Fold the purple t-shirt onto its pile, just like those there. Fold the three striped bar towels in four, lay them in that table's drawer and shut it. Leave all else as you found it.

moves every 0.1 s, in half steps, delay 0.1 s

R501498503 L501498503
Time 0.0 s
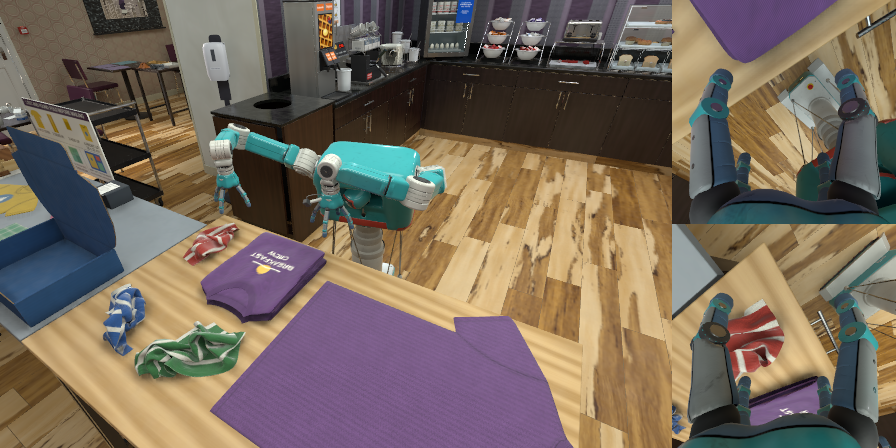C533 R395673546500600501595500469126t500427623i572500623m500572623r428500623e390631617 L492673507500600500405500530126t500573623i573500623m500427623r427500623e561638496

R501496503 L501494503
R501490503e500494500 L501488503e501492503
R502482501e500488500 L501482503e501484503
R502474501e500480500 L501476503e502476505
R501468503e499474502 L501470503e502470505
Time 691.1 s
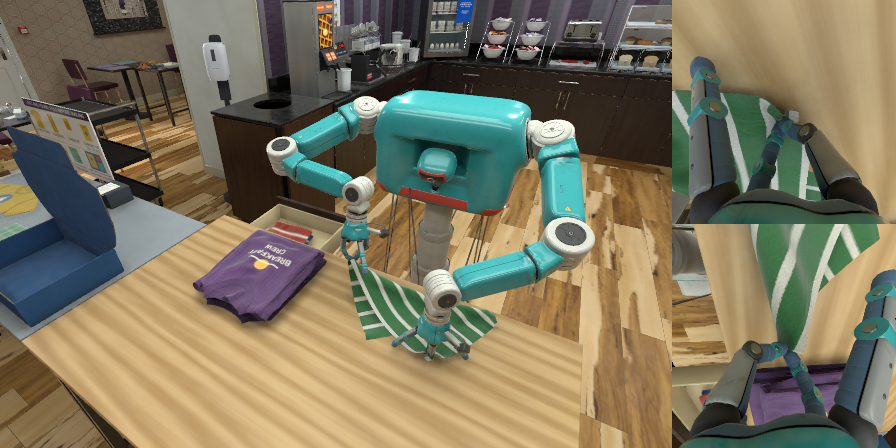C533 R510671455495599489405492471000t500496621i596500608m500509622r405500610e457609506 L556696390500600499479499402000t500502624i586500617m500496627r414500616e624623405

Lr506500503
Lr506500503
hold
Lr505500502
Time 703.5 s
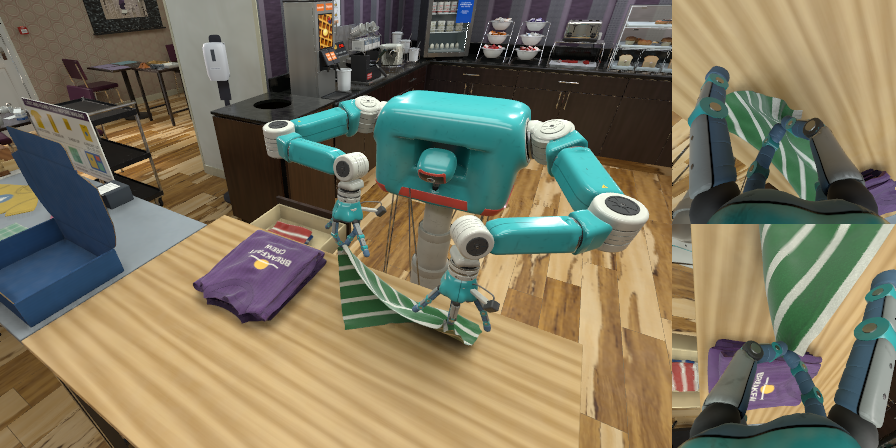C533 R503646442491598483419483445000t500496621i596500608m500509622r405500610e457592502 L563655383495599491466490407000t500505623i576500622m500494624r420500620e638601396

R487456475497484506500 L514438489492506502500
R487454475497484506500 L513438487492506502500
R487454475499484505500 L513440487495506503500
R486456473499484505500 L513442487495506503500
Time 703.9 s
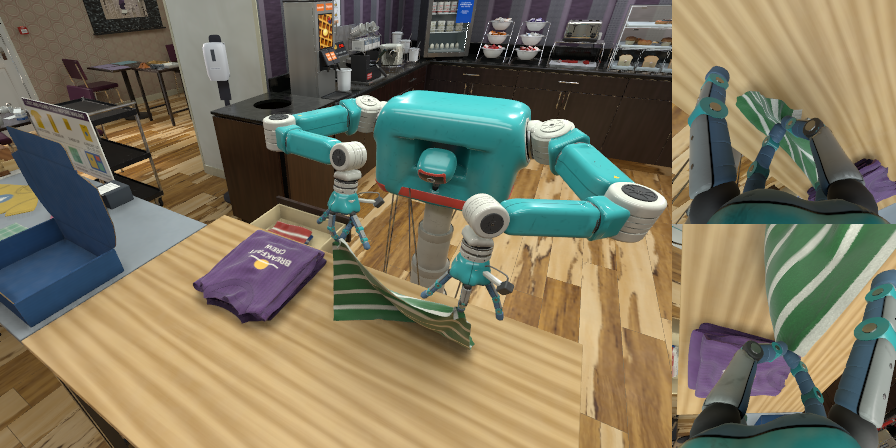C533 R500636436489597480427478435000t500496621i596500608m500509622r405500610e458586500 L566642380493599486462484409000t500505623i576500622m500494624r420500620e642594395

R487456470499484505500 L515444486494506501500
R486456469500484507500 L513446487492506502500
R485458467498480508500 L513450487492506502500
R486462464498478508500 L512450486494506501500
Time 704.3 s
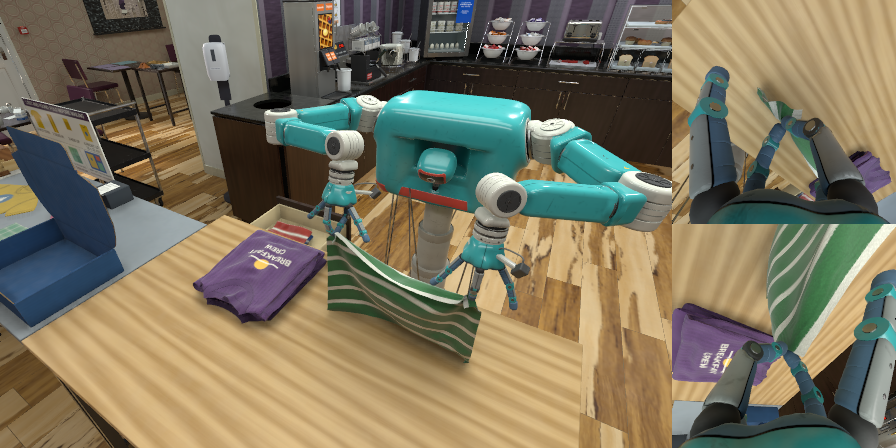C533 R496627429487597478437475427000t500496621i596500608m500509622r405500610e460581498 L569631377490598482458479412000t500505623i576500622m500494624r420500620e645588395

R486464464500478507500 L511456487494506501500
R487468466500480507500 L509464488496508500500
R490474471499484505500 L508470490496506500500
R493482481498490504500 L506478494
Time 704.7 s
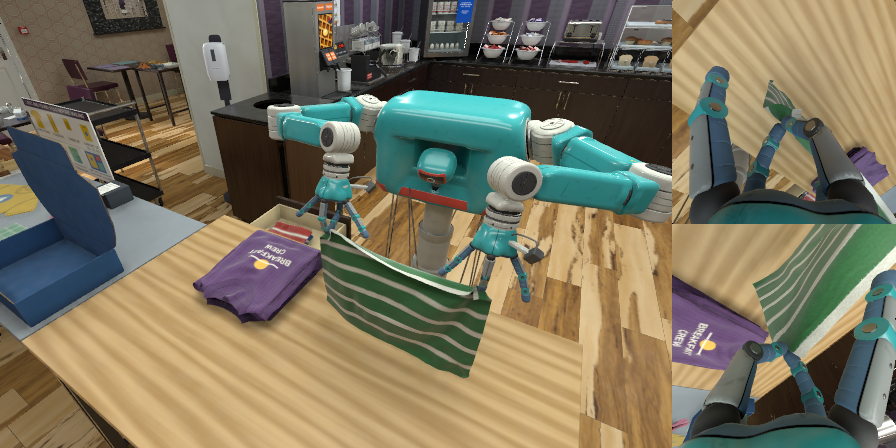C533 R493621420486596475451472418000t500496621i596500608m500509622r405500610e463578494 L571623374488597478454476415000t500505623i576500622m500494624r420500620e647584395

R498490492499494503500 L503488498498502501500
R499494498 L503494501
R501496502500500500500
hold
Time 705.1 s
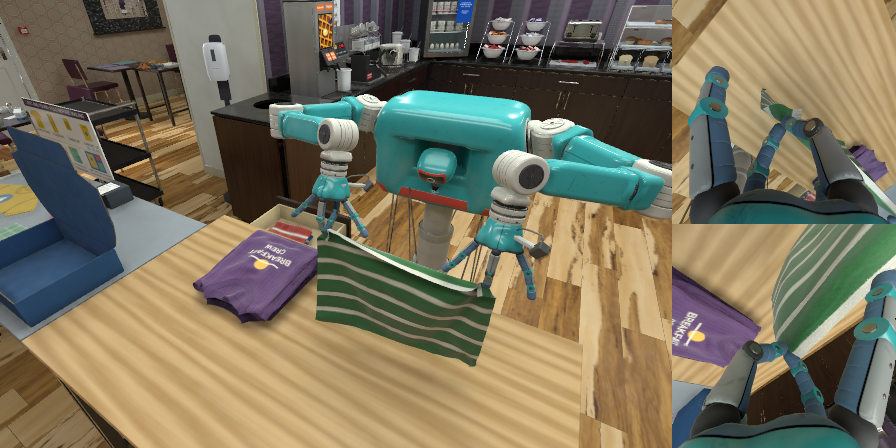C533 R492619418486596475454471416000t500496621i596500608m500508622r405500610e464578494 L571621373488597478453474416000t500505623i576500622m500494624r420500620e648584396

hold
hold
hold
hold
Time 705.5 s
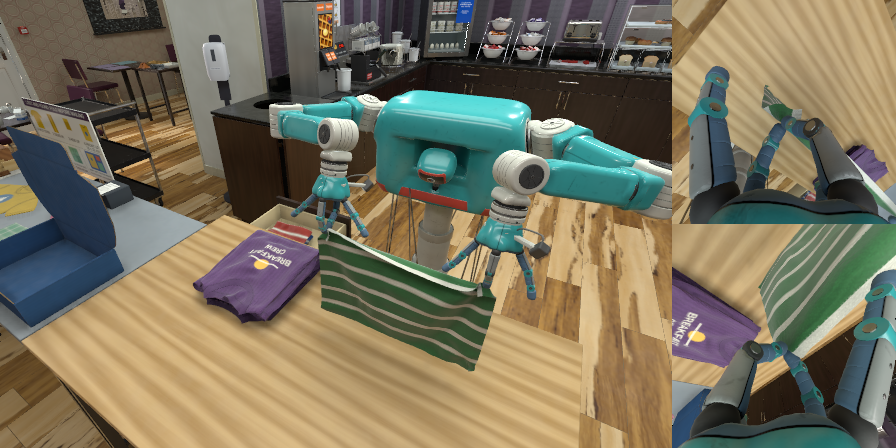C533 R492619418486596475454471416000t500496621i596500608m500508622r405500610e464578494 L571621373488597478453474416000t500505623i576500622m500494624r420500620e648584396

hold
hold
hold
hold
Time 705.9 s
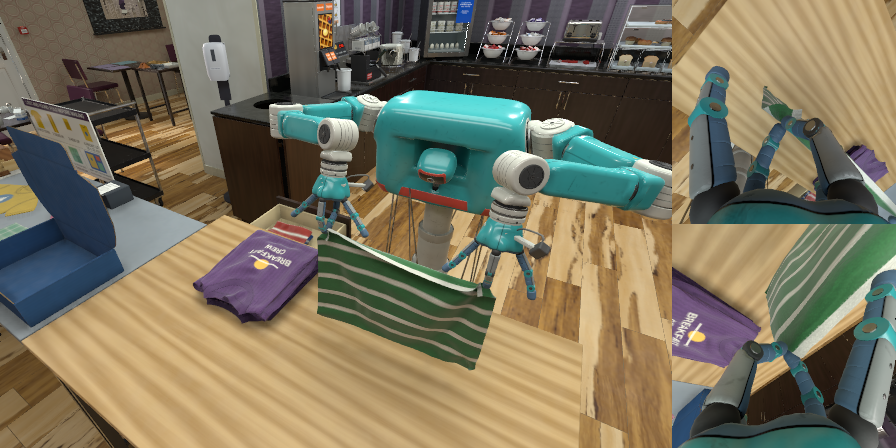C533 R492619418486596475454471416000t500496621i596500608m500508622r405500610e464578494 L571621373488597478453474416000t500505623i576500622m500494624r419500620e648584396

hold
hold
hold
hold
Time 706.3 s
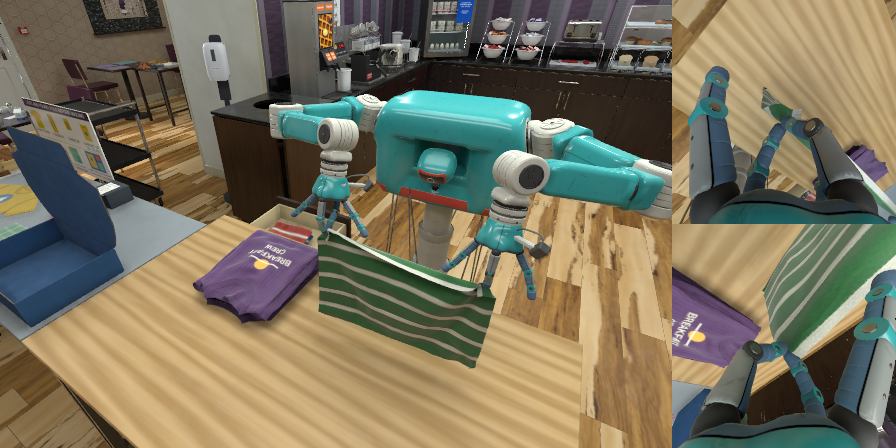C533 R492619418486596475454471416000t500496621i596500608m500508622r405500610e464578494 L571621373488597478453474416000t500505623i576500622m500494624r419500620e648584396

hold
hold
hold
hold
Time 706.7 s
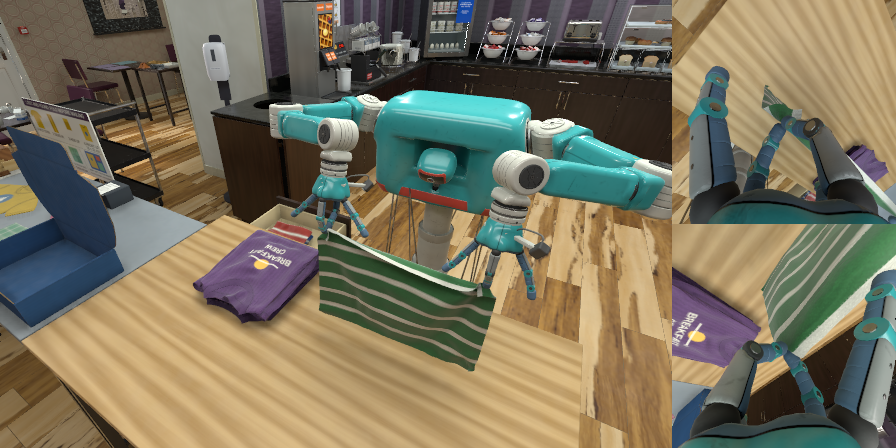C533 R492619418486596475454471416000t500496621i596500608m500508622r405500610e464578494 L571621373488597478453474416000t500505623i576500622m500494624r419500620e648584396

hold
hold
hold
hold
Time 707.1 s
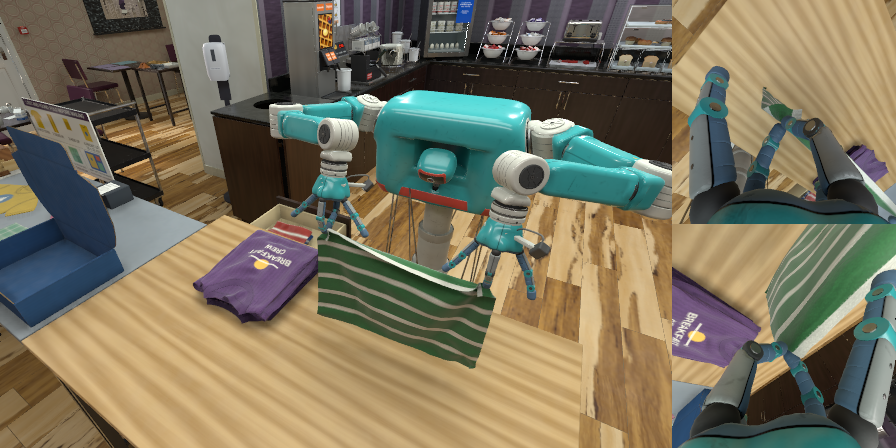C533 R492619418486596475454471416000t500496621i596500608m500508622r405500610e464578494 L571621373488597478453474416000t500505623i576500622m500494624r419500620e648584396

hold
hold
hold
hold
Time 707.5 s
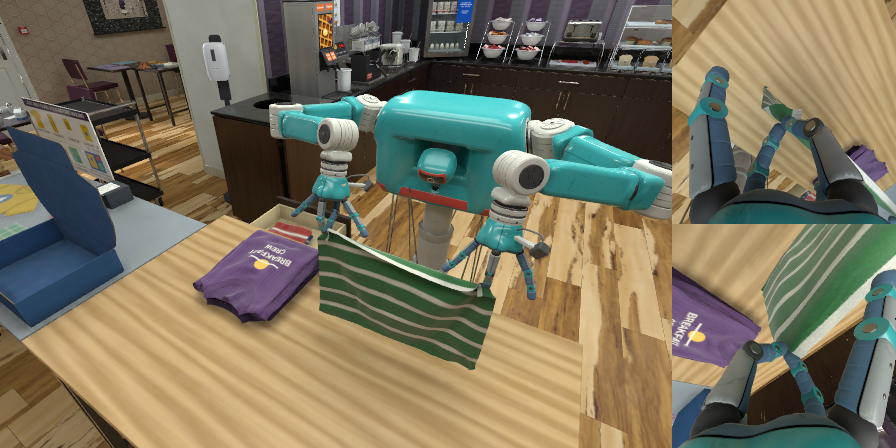C533 R492619418486596475454471416000t500496621i596500608m500508622r405500610e464578494 L571621373488597478453474416000t500505623i576500622m500494624r419500620e648584396

hold
hold
hold
hold
